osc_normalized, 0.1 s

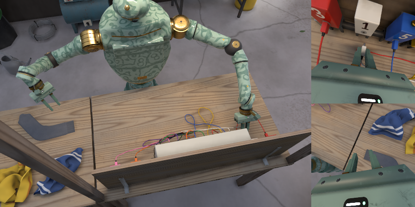R 319 -492 264, 42 30 -86, 57 -82 -1, 34. L 605 513 86, 59 -1 -81, -1 -100 0, 13. Base. Camera 1003 -79 1320, -48 9 -87, 20 98 -1

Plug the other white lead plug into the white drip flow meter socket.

[0.000, 0.000, 0.000, 0.000, 0.000, 0.000, 0.39, 0.040, 0.017, 0.000, 0.000, 0.000, 0.000, 1.00, 0.000, 0.000, 0.000]
